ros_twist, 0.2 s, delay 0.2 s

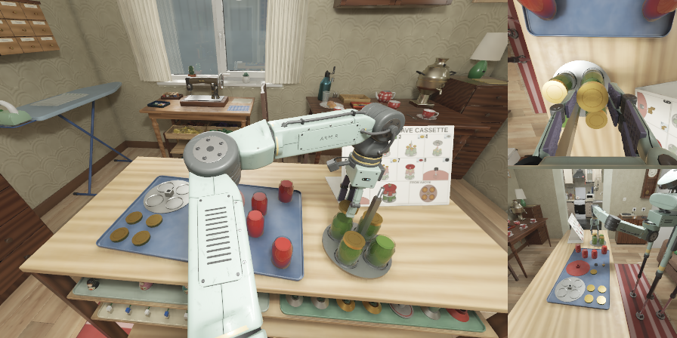R 680 -234 149, 0 0 -100, 100 -9 0, 52. Base. Camera 244 6 559, 82 6 -57, 7 -100 0

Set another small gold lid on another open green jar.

twist: {linear: {x: 0.000, y: 0.001, z: -0.060}, angular: {x: 0.00, y: 0.00, z: 0.00}}
gripper: {position: 0.042}
cmd_vel: {linear: {x: 0.000, y: 0.000}, angular: {z: 0.00}}
